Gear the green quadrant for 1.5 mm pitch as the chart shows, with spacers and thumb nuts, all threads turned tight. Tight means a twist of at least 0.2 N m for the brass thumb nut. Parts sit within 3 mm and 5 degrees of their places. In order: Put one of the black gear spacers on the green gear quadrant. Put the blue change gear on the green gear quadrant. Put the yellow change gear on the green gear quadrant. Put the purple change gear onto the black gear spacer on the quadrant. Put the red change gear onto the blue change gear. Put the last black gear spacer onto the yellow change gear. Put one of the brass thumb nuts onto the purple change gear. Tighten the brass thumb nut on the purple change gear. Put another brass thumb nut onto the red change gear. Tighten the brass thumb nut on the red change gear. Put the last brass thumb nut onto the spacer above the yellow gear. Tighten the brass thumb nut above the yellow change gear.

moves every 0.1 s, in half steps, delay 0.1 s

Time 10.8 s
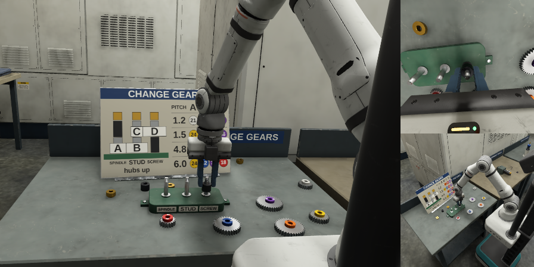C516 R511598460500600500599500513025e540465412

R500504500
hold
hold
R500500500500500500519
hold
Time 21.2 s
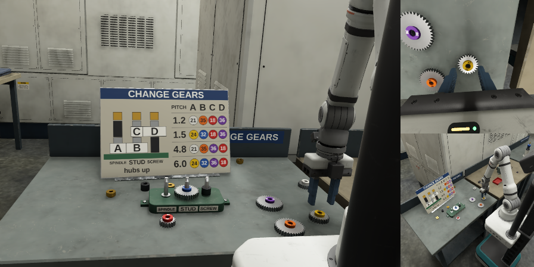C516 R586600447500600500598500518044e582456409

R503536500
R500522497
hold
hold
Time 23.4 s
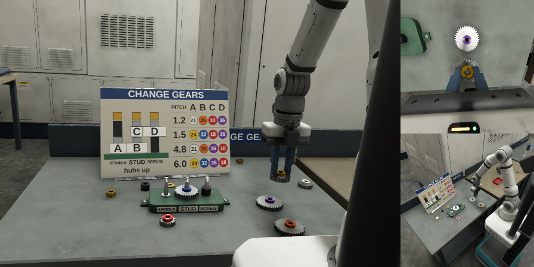C516 R555581450500600500599500517025e568448394

R387502508
R387502511500502500500
R387502511
R387502511
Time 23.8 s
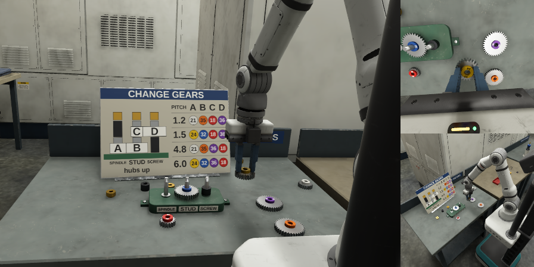C516 R532581452501600500599499516025e558451397

R388502509
R388500509
R387500511
R387502511500502500500
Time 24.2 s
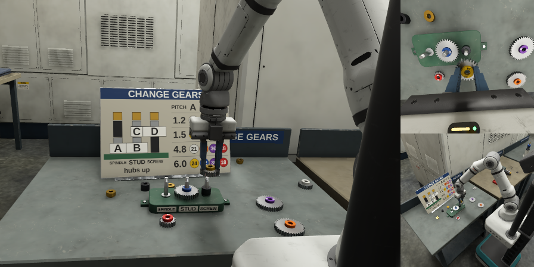C516 R509581454501600500599499516025e546455399

R389504511
R398506510
R423514506
R454520504
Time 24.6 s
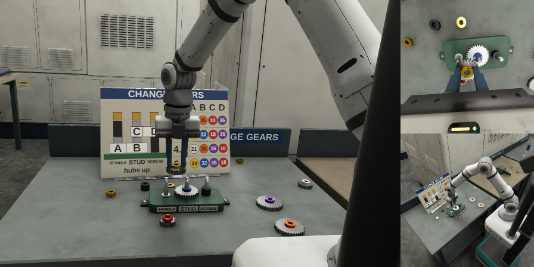C516 R488582456501600500599499515025e535462402

R480516502
hold
hold
hold
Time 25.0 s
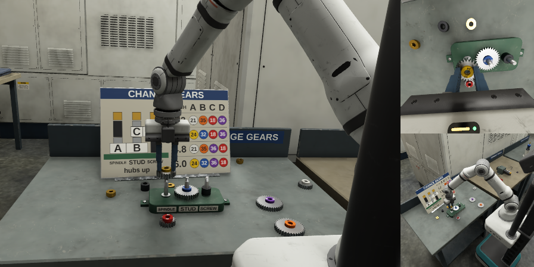C516 R483585456500600500599500515025e530465404

hold
R502510499
R502522499
R502528499
R500528500
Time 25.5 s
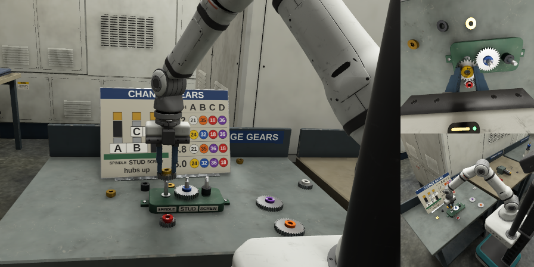C516 R484587456500600500599500515025e530466405

R500532500
R500538500
R500536500
R500524500
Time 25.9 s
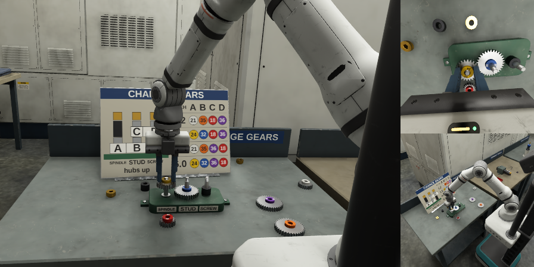C516 R484594456500600500599500515025e527470407

hold
hold
hold
hold
hold
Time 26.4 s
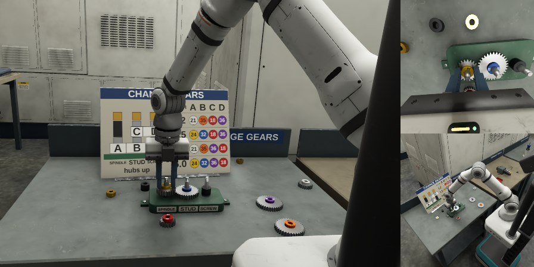C516 R484597456500600500599500515025e526471409

R500506500
R502514499500500500519
R500512500
hold
hold
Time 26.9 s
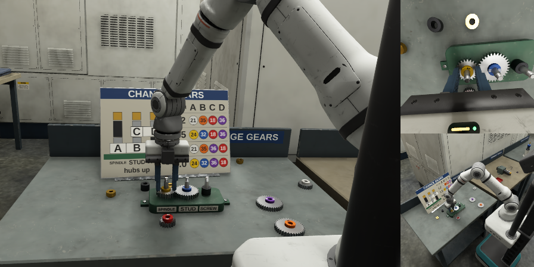C516 R484599456500600500599500515036e526472409

hold
hold
R502478499
R503454498
R516426501
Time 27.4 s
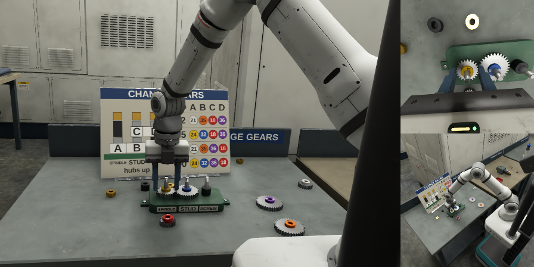C516 R484598456501600500599499515044e526472409

R534420503
R567444508498502501500
R597480508
R611504511
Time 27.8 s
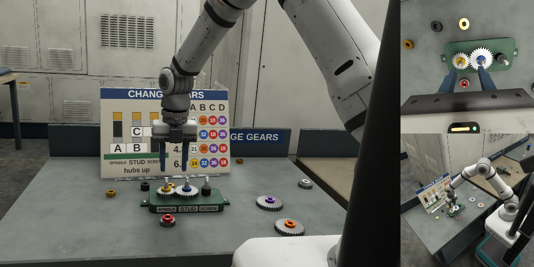C516 R490584456500600500599500515044e534463404

R614510511
R614512511
R614512511
R614510511502502499500
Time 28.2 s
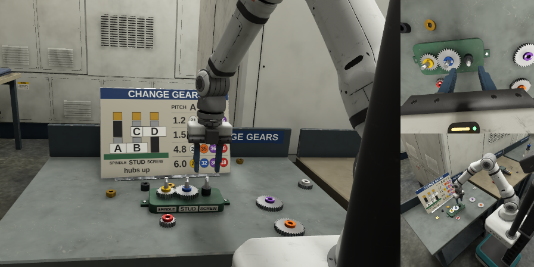C516 R513586459500600499599501514044e545459405

R613510509
R613512509
R611516511
R607528511
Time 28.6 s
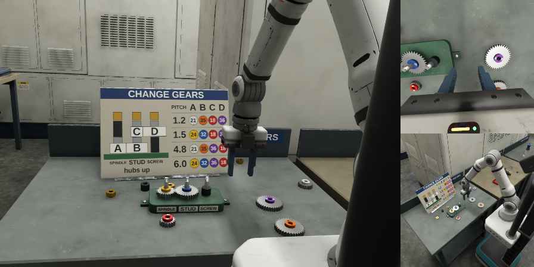C516 R536588461500600500599500513044e556457407

R596540510
R565546505
R532544504
R510528500
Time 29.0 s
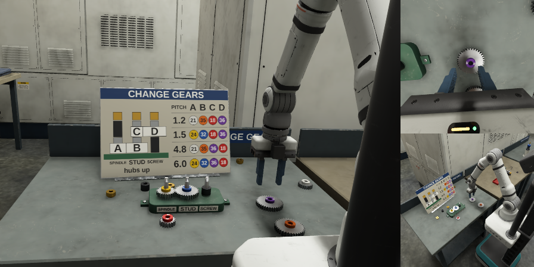C516 R555595463500600500599500513044e564459413

R502512499500500500500
hold
hold
hold
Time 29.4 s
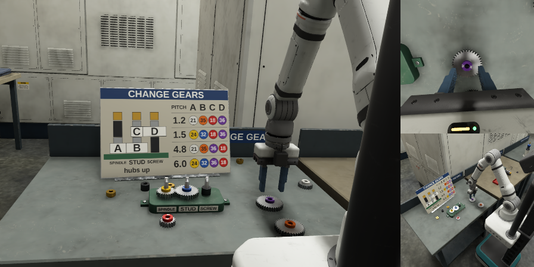C516 R556599463500600500599500513044e565461415

R498514501500500500497
R500530500500500500492
R499540498
R499536498
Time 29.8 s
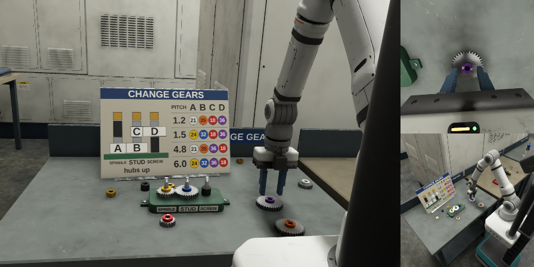C516 R556603463500600500599500513036e564463417

R499522498
hold
hold
R502498499500500500481
hold
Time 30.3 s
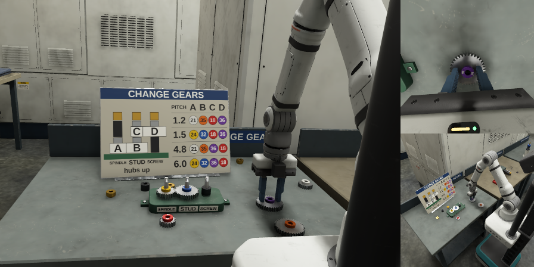C516 R556607463500600500599500513036e564466421

R500500500
hold
hold
hold
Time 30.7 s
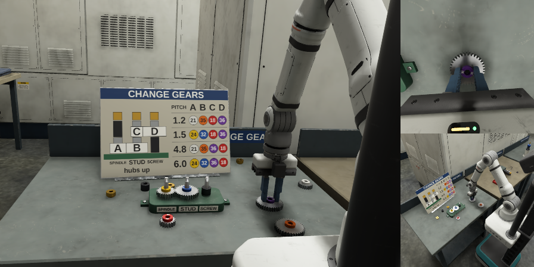C516 R556607463500600500599500513025e564466421

hold
R500500500500500500490
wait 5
R500480500
R498456501
R493424500
R483404497
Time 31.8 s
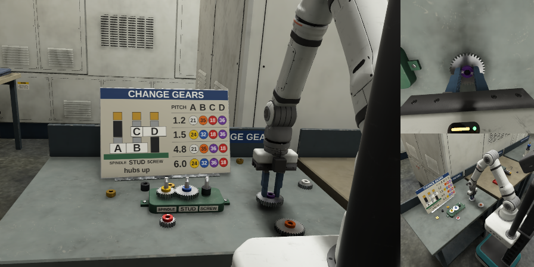C516 R556602463500600500599500513025e564464418

R460402497
R436414497
R413442496
R399466494
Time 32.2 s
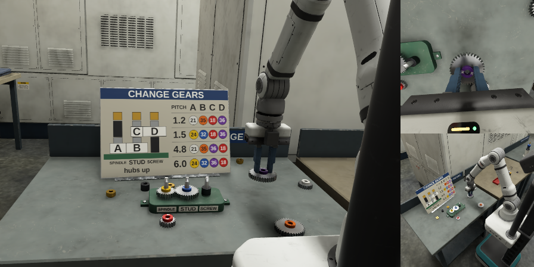C516 R547584462500600500599500513025e563455405

R391488493
R389496494
R392502494
R399504494
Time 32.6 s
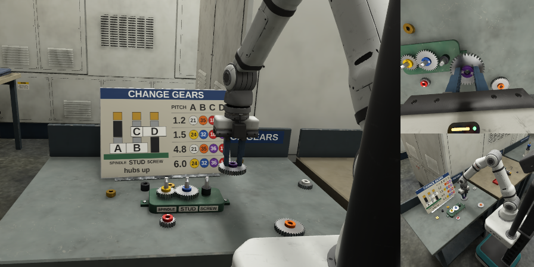C516 R525581461500600500599500513025e554455403

R422514495
R453522497
R482516498
hold
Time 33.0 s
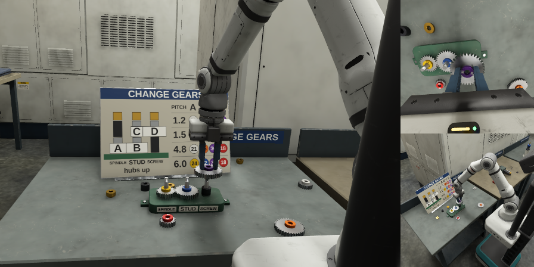C516 R511585460500600500599500513025e545459405

R499498498
R500498500
hold
R502502499
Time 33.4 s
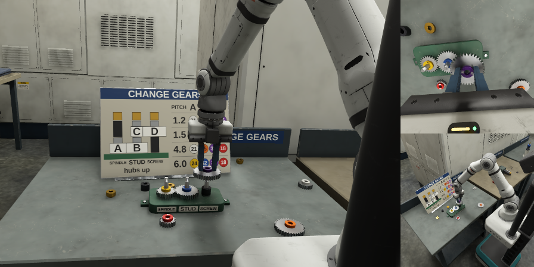C516 R511585460500600500599500513025e544459405

R502514499
R502524499
R500528500
R500528500
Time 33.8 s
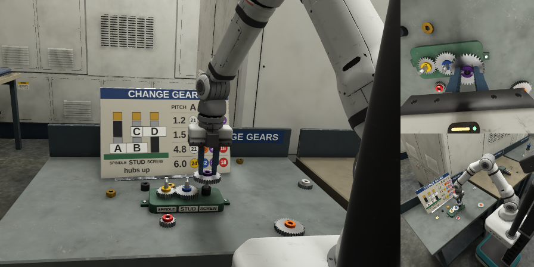C516 R511589460500600500599500513025e543461407

R500528500
R500524500
hold
hold
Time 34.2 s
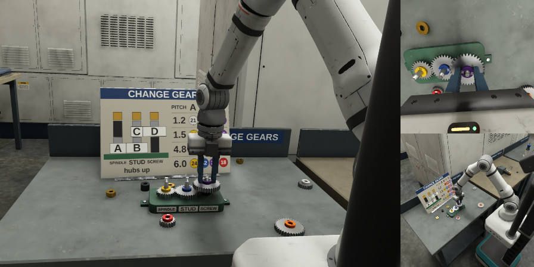C516 R511594460500600500599500513025e542464410

hold
R499500498500500500519
hold
hold
hold
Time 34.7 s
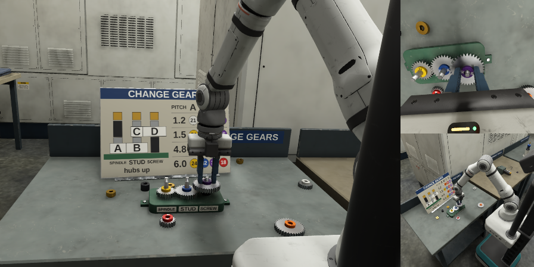C516 R511594460500600500599500513031e541464410

hold
hold
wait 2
R500480500
R498462497
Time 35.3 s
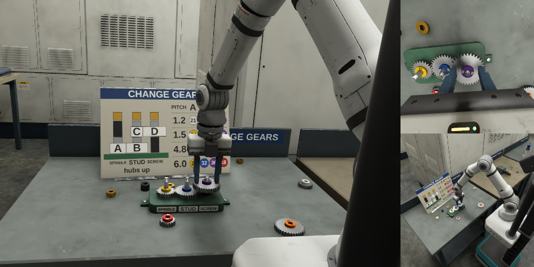C516 R511594460500600500599500513044e541464410

R484448477
R466454456
R447476437
R439502426500498500500
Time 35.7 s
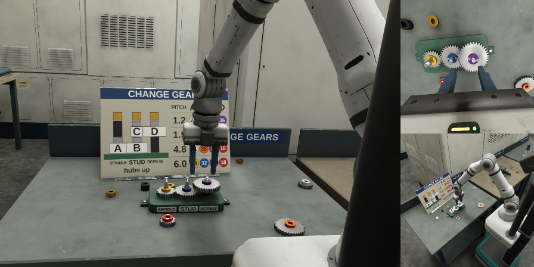C516 R506585454500600500599500513044e543459404

R435520421
R436526423500498500500
R441538429500498500500
R450550438
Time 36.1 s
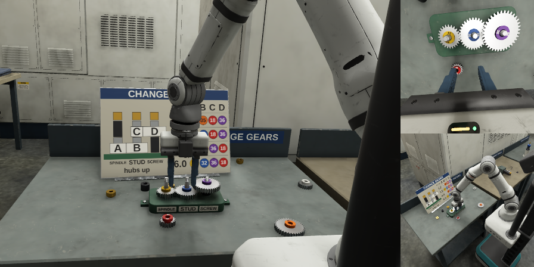C516 R493589439500600500599500515044e536458397

R466552460
R486542481
R496524495
hold
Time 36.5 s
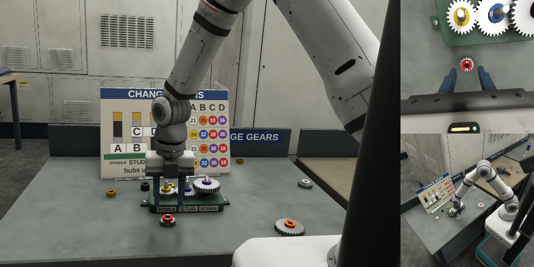C516 R487599432500600500599500515044e527463397

hold
hold
hold
R500516500
R500532500500498500492
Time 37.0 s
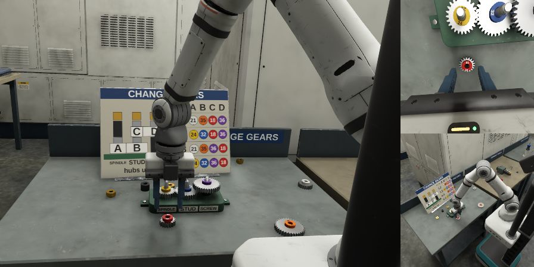C516 R487599432500600500599500515044e527464397

R498542501
R498536501
R500522500
hold
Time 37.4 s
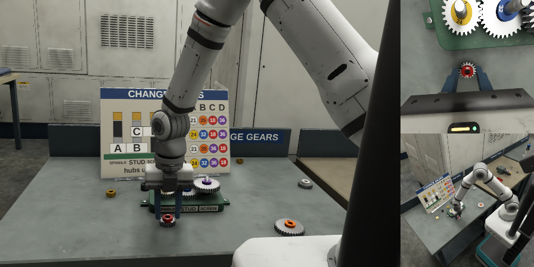C516 R487607432500600500599500516036e523468400

hold
R500500500500500500481
hold
hold
hold
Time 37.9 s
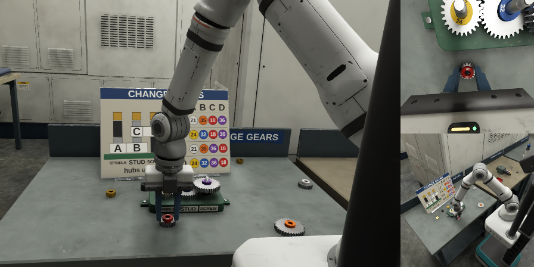C516 R487607432500600500599500516026e522468401

hold
hold
hold
R502500499500500500490
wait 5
R500482500
R500460500
R500430503
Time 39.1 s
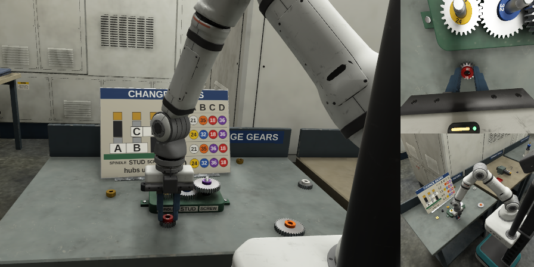C516 R487606432500600500599500516025e523468400

R503412508
R508406524500496500500
R516414543500490500500
R525438566499486498500
